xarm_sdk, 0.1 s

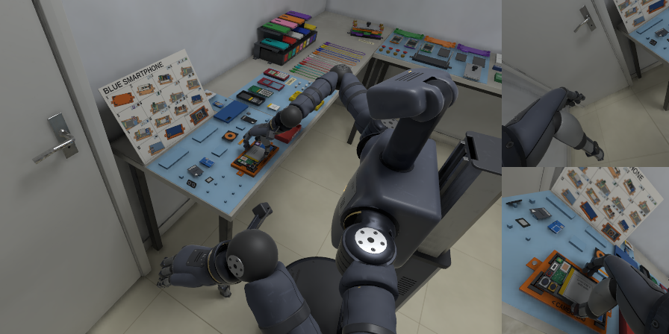R 467 -210 38, 1 0 -100, 98 -17 1, 64, tips 15 7 124, 24 87 126, 7 86 125, -10 42 56, -22 42 51. L 365 405 219, 0 0 -100, -100 0 0, 96, tips 15 12 123, 21 -106 124, 4 -106 125, -13 -107 122, -28 -104 102. Base. Camera 203 635 800, 23 -68 -69, -93 -37 7
right.set_servo_cartesian([467.0, -209.8, 38.3, 179.2, -0.1, 80.1])
right.set_gripper_position(570)
right.move_thumb(15.4, 7.2, 124.5)
right.move_index(23.5, 86.6, 125.6)
right.move_middle(6.6, 86.5, 125.4)
right.move_ring(-10.0, 42.4, 56.2)
right.move_little(-21.9, 41.6, 50.7)
left.set_servo_cartesian([364.5, 405.2, 218.8, 180.0, 0.0, -89.9])
left.set_gripper_position(850)
left.move_thumb(15.1, 12.0, 123.1)
left.move_index(21.1, -105.7, 124.2)
left.move_middle(4.0, -106.2, 125.3)
left.move_ring(-12.5, -106.9, 121.5)
left.move_little(-28.1, -104.4, 102.2)
base.move(0.0, 0.0, 0.0)

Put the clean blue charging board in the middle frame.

right.set_servo_cartesian([467.1, -209.7, 43.6, 179.3, -0.1, 80.1])
right.set_gripper_position(585)
right.move_thumb(15.4, 6.8, 124.5)
right.move_index(23.5, 86.9, 125.6)
right.move_middle(6.6, 86.8, 125.4)
right.move_ring(-10.0, 40.3, 60.4)
right.move_little(-21.4, 40.0, 55.4)
left.set_servo_cartesian([364.8, 405.4, 218.8, 180.0, 0.0, -89.9])
